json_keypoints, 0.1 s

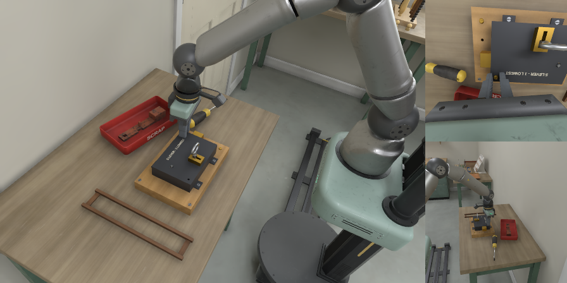R 535 216 79, 0 0 -100, -14 99 0, 14. Camera 268 756 665, 22 -66 -72, -90 -43 12
{"arm": {"points": [534.7, 216.4, 198.8, 537.1, 199.7, 78.8, 532.5, 233.2, 78.8]}}

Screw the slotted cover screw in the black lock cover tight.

{"arm": {"points": [534.5, 216.2, 198.9, 544.1, 202.4, 78.9, 525.0, 230.3, 78.9]}}
